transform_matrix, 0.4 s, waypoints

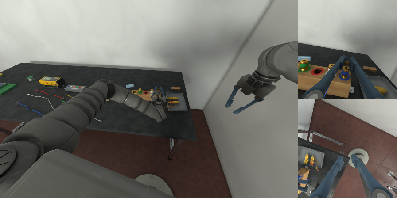R 520 -281 244, 0 0 -100, -72 -69 0, 28. L 697 134 124, 97 24 0, 24 -97 0, 12. Camera 97 24 628, 66 21 -72, 30 -95 0
right matrix: 0.694 -0.720 -0.001 0.520 -0.720 -0.694 0.003 -0.281 -0.003 -0.002 -1.000 0.244; gripper: 0.028
left matrix: 0.002 0.244 0.970 0.697 0.000 -0.970 0.244 0.134 1.000 0.000 -0.002 0.124; gripper: 0.012

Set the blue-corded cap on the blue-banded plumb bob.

right matrix: 0.688 -0.725 -0.002 0.519 -0.725 -0.688 0.003 -0.280 -0.003 -0.001 -1.000 0.244
left matrix: 0.003 0.245 0.969 0.697 0.000 -0.969 0.245 0.134 1.000 0.000 -0.003 0.118; gripper: 0.000
